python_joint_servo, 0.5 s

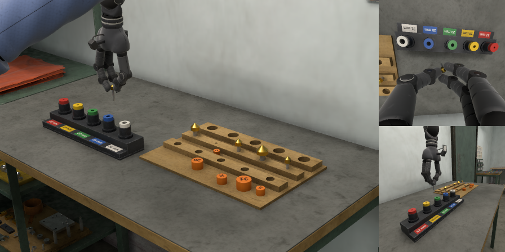R joints 118 20 -111 111 -65 21 86, 675 46 154, 0 10 -99, -12 99 10, 0, tips 0 -11 175, 15 13 178, -15 2 175. Torso joints 623. Camera -223 -1445 751, 57 72 -39, 78 -63 -4
arm.servo_j([2.068, 0.341, -1.930, 1.937, -1.127, 0.369, 1.497])
arm.gripper.move(0.000)
arm.move_thumb(0.000, -0.011, 0.175)
arm.move_index(0.015, 0.013, 0.178)
arm.move_middle(-0.015, 0.002, 0.175)
torso.move(0.623)

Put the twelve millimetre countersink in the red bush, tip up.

arm.servo_j([2.046, 0.173, -1.849, 1.915, -1.118, 0.357, 1.664])
arm.move_thumb(0.000, -0.004, 0.172)
arm.move_index(0.015, 0.003, 0.174)
arm.move_middle(-0.015, 0.000, 0.174)
